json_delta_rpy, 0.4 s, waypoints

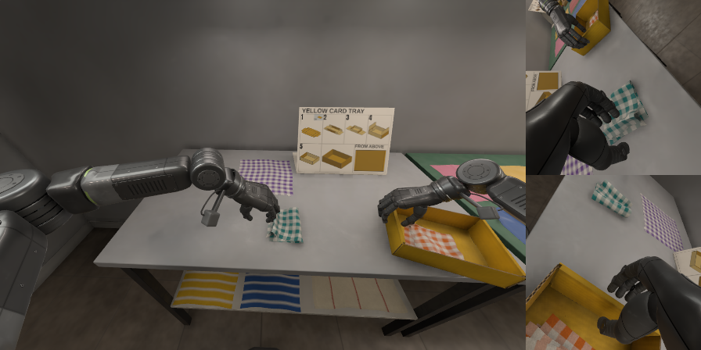R 480 -404 894, 0 0 -100, 29 96 0, 37, tips 15 21 124, 21 73 125, 4 73 125, -13 74 121, -27 75 109. L 440 25 943, 21 1 -98, -2 100 0, 38, tips 15 -20 124, 21 -73 125, 4 -73 126, -13 -73 122, -28 -76 109. Base. Head 2 34. Camera 118 1 1356, 78 3 -62, 4 -100 0

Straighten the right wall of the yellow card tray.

{"right": {"position": {"x": 0.1, "y": 0.1, "z": 0.4}, "rotation": {"roll": 0.3, "pitch": -0.1, "yaw": 0.0}, "grip": 0.28, "thumb": {"thumb_x": 0.0, "thumb_y": 5.9, "thumb_z": 0.0}, "index": {"index_x": 0.0, "index_y": -6.0, "index_z": 0.0}, "middle": {"middle_x": 0.0, "middle_y": -4.0, "middle_z": 0.0}, "ring": {"ring_x": 0.0, "ring_y": -5.9, "ring_z": 0.0}, "little": {"little_x": 0.0, "little_y": -6.0, "little_z": 0.0}}, "left": {"position": {"x": 0.7, "y": 0.4, "z": -0.2}, "grip": 0.40, "thumb": {"thumb_x": 0.0, "thumb_y": -0.2, "thumb_z": -0.2}, "index": {"index_x": 0.0, "index_y": 0.1, "index_z": 0.0}, "middle": {"middle_x": 0.0, "middle_y": -0.2, "middle_z": 0.1}, "ring": {"ring_x": -0.4, "ring_y": 0.1, "ring_z": 0.6}, "little": {"little_x": 0.1, "little_y": -0.1, "little_z": 0.0}}, "base": {"forward": 0.0, "left": -0.3, "turn_left": 0.0}, "head": {"pan": -0.2, "tilt": 0.0}}
